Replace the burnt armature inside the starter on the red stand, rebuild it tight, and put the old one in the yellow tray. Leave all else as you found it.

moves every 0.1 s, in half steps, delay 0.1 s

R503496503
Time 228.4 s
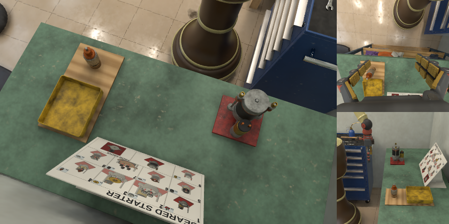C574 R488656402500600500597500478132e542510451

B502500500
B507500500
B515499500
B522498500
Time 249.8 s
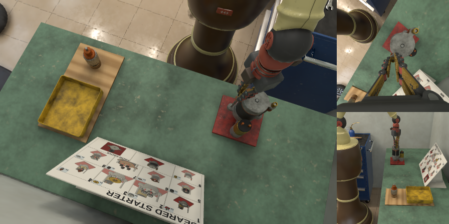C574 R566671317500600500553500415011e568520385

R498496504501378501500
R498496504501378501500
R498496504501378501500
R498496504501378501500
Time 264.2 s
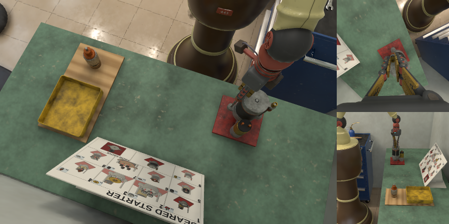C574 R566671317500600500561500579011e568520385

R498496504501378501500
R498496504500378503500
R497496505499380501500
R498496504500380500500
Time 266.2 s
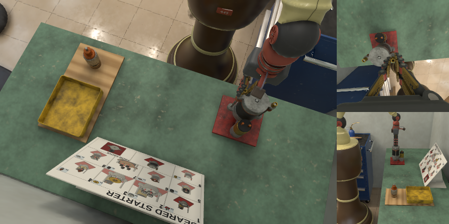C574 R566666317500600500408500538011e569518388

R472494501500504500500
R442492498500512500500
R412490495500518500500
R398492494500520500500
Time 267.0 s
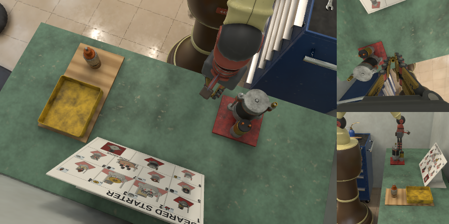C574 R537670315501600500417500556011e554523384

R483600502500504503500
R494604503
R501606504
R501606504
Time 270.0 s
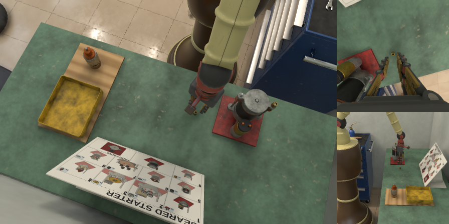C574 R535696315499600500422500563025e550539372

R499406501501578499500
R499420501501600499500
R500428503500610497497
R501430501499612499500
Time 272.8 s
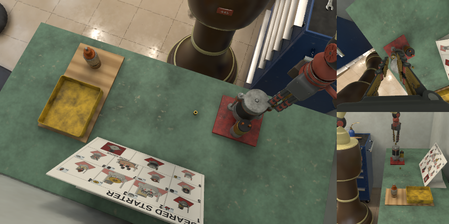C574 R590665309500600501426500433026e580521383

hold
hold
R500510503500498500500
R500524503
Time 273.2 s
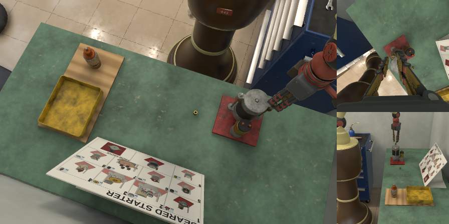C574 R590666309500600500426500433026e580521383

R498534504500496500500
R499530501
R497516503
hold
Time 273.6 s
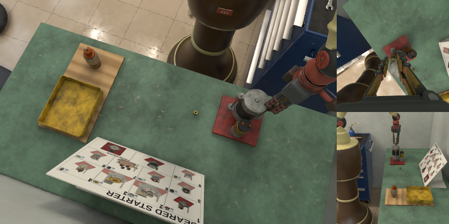C574 R590672309500600500427500432026e581525380

hold
R498496504500500500474
hold
hold
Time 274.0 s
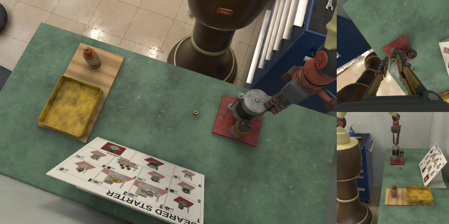C574 R590672309500600500427500432026e581525380

hold
hold
hold
hold
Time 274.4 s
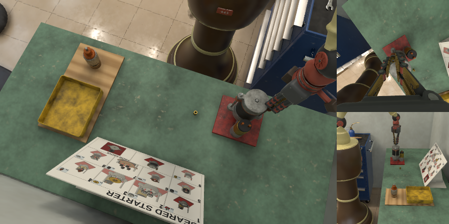C574 R590672309500600500427500432013e581525380

hold
hold
hold
hold
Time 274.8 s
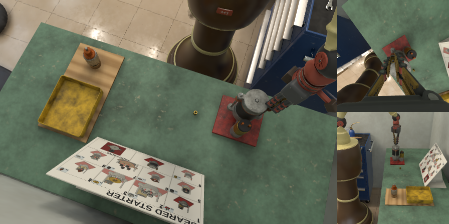C574 R590672309500600500427500432011e581525380

hold
R500496506500452500500
R500496506500402500500
R500496506500378500500
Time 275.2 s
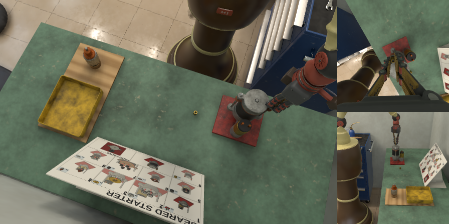C574 R590672309500600500453500412011e581525380

R500496506500378500500
R498496504500378500500
R498496504500378500500
R498496504500376500500
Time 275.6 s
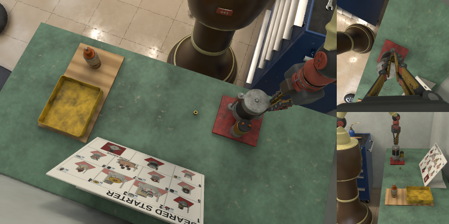C574 R590672309500600500537500407011e581525380

R498496504500376500500
R498496504499376501500
R500496506500378503500
R500496506501378501500
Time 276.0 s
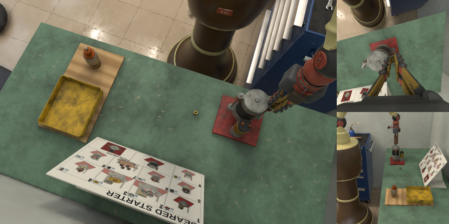C574 R590672309500600500595500469011e581525380

R500496506501378501500
R500496506501376501500
R500496506501376501500
R500496506501378501500
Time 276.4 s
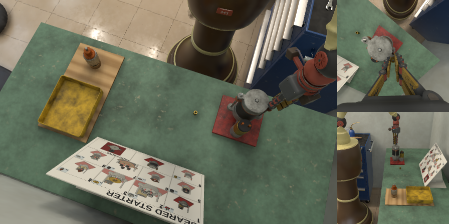C574 R590672308500600500585500553010e581525380

R500496506501378501500
R500496506501378501500
R500496506501376501500
R500496506501376501500
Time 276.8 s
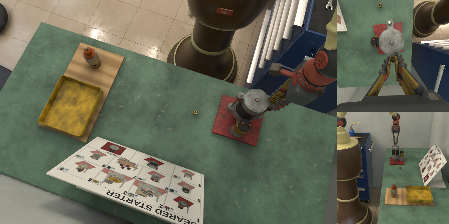C574 R590672308500600500514500599010e581525380

R500496506501378501500
R500496506501378501500
R500496506501378501500
R500496506501376501500
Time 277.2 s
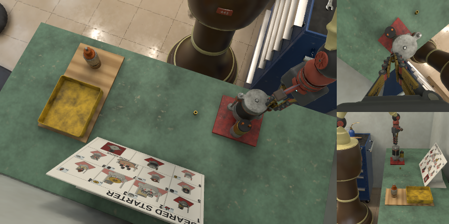C574 R590672308500600500434500575010e581525380

R500496506501384501514
R500494506500426500511
R500494506500470500500
hold
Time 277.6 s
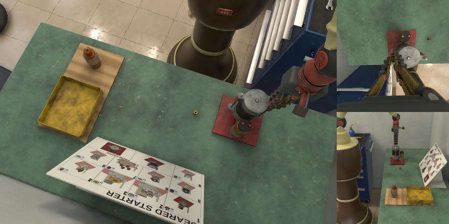C574 R590672309500600500404500529012e581524380

Re502504482
hold
hold
hold
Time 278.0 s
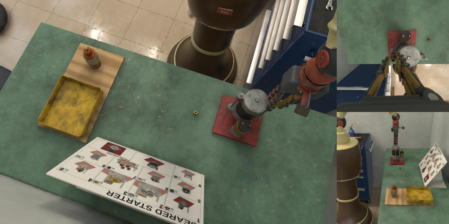C574 R591672309500600500404500528022e581524380

hold
hold
hold
R497496503500548500500
R499498501500598500500
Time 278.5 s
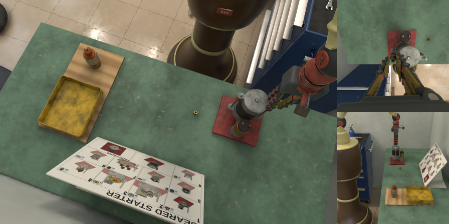C574 R591672309500600500405500531022e581524380

R499498501500620500500
R499496501500622500500
R497496503499622499500
R497496503499622499500
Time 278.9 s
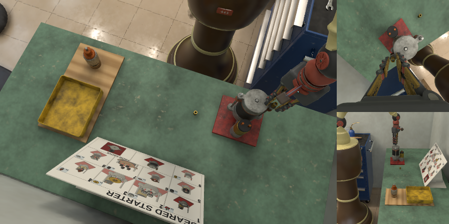C574 R591672309500600500461499592022e581524380

R498496504500622500500
R497496503500622500500
R497496503500622500500
R497496503499622499500
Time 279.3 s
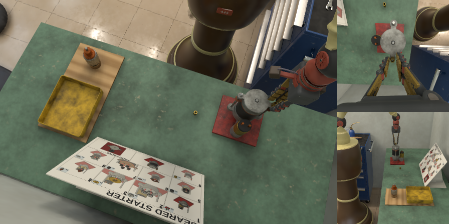C574 R590672309500600500545500589022e581524380

R500496503499620499500
R498498504500620500500
R498498504500622500500
R498496504500622500500
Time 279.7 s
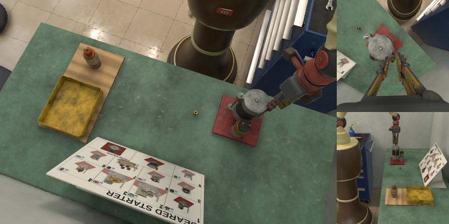C574 R590672309499600500597501523022e581524380

R498496504499622499500
R498496504499622499500
R498496504499622499500
R500496503500622500500
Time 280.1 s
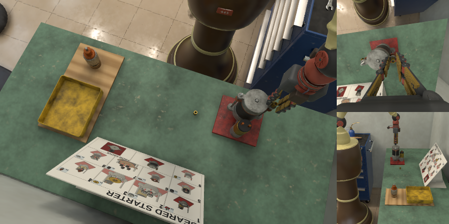C574 R590672309500600500580500440022e581524380

R500496503500622500500
R500498503499622499500
R499496501499620499500
R497496503499620499500
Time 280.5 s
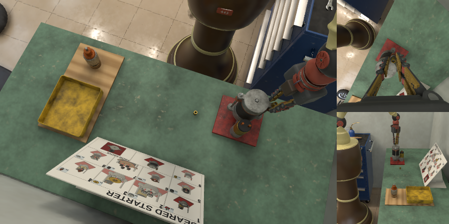C574 R591672309500600500505500400022e581524380

R497496503499622499500
R500498503500614500478
R500496503500574500500
hold
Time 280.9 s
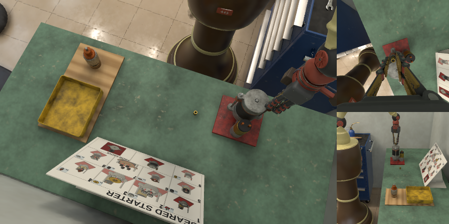C574 R590672309499600500431500428022e581525380

hold
R498496504500500500500
hold
hold
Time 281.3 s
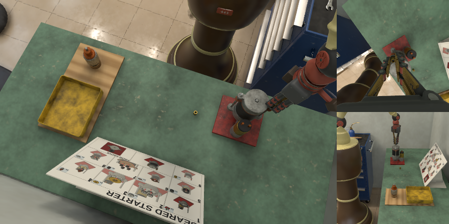C574 R590672309499600500427500432012e581524380

hold
hold
hold
hold
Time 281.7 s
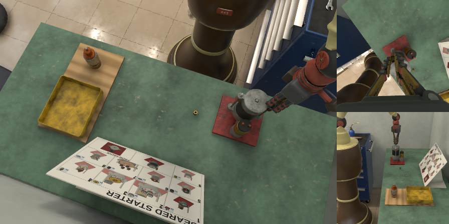C574 R590672309499600500427500432011e581524380

hold
R500496506500452500500
R498496504500402500500
R498496504500378500500
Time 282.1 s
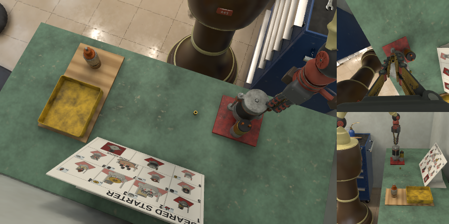C574 R590672309500600500453500412011e581524380

R498496504500378500500
R498496504501378501500
R498496504501378501500
R498496504500378500500
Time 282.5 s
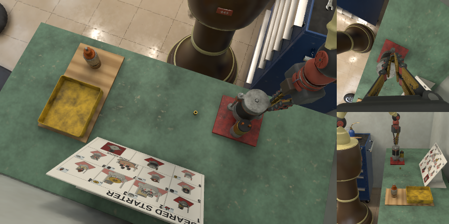C574 R590672309499600500537500407011e581524380

R498496504500378500500
R498496504501378501500
R498496504501378501500
R498496504501378501500
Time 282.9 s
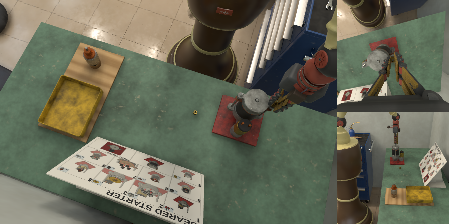C574 R590672309500600500595500469011e581524380

R498496504500378500500
R500496506501378501500
R500496506501378501500
R500496506500378500500
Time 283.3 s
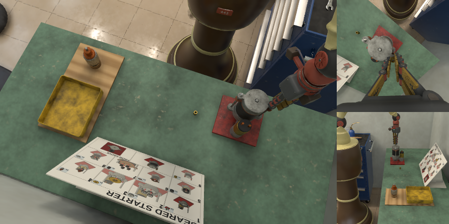C574 R590672308500600500585500553011e581524380

R500496506500378500500
R500496506501378501500
R500496506501378501500
R500496506501378501500
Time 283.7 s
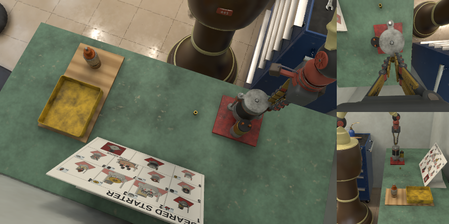C574 R590672308500600500514500599010e581524380

R500496506500378500500
R500496506500378500500
R500496506500378500500
R500496506501380501500
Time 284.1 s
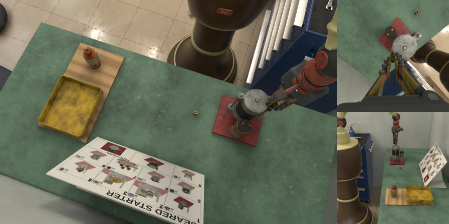C574 R590672308500600500433500574010e581524380

R500496506501388501514
R500496506500426500511
R500496506500470500500
hold
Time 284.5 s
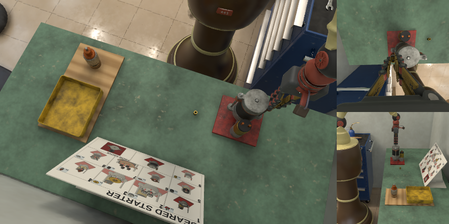C574 R590672308500600500404500529010e581524380

hold
hold
hold
hold
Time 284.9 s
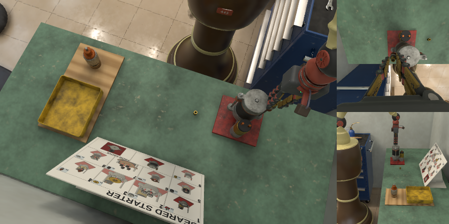C574 R591672309500600500404500528022e581524380

hold
hold
hold
hold
R497496503500548500500
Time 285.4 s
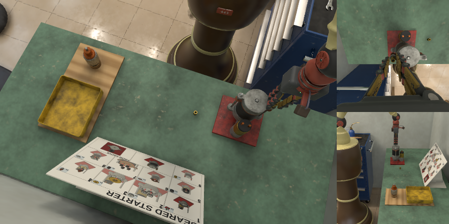C574 R591672309500600500404500529022e581524380

R499496501500596500500
R499496501499620499500
R499496501499622499500
R497496503500622500500
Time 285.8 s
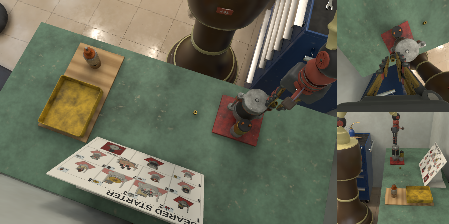C574 R591672309500600500441500581022e581524380

R497498503500622500500
R497498503500622500500
R498496504500622500500
R498496504500622500500
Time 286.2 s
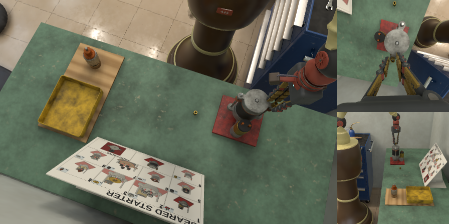C574 R590672309500600500525500597022e581524380

R498496504499622499500
R497496503499622499500
R497496503500622500500
R498498504500620500500
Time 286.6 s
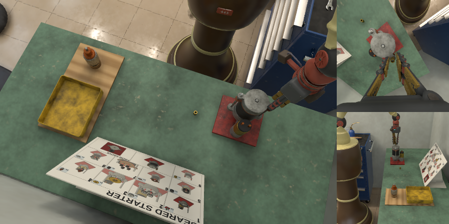C574 R590672309500600500590500543022e581524380

R500498503500620500500
R500496503499622499500
R498496504499622499500
R498496504499622499500
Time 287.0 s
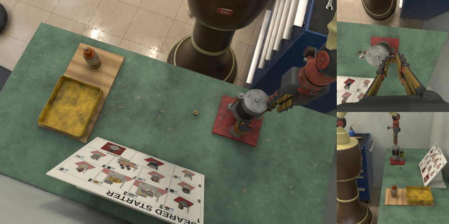C574 R590672309500600500591500459022e581524380

R498496504500622500500
R498496504500622500500
R500498503499622499500
R499498501499622499500
